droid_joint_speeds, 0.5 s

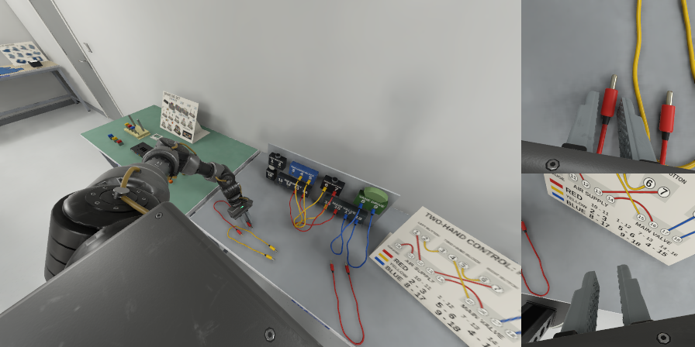R joints 101 60 -101 111 -73 -2 112, 517 -380 342, 22 11 -97, 48 -88 1, 20. L joints 52 55 -102 77 -35 17 15, 405 370 16, -4 -50 -87, -100 9 -1, 20. Torso joints 914. Base. Head 39 46. Camera 113 51 809, 54 44 -72, 63 -78 0

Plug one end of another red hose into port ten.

[0.00, -0.01, 0.00, -0.01, 0.00, 0.00, 0.00, 0.82, 0.00, -0.01, 0.00, -0.02, 0.00, 0.01, -0.01, 1.00, 0.000, 0.000, 0.000, 0.000, 0.00, 0.00]
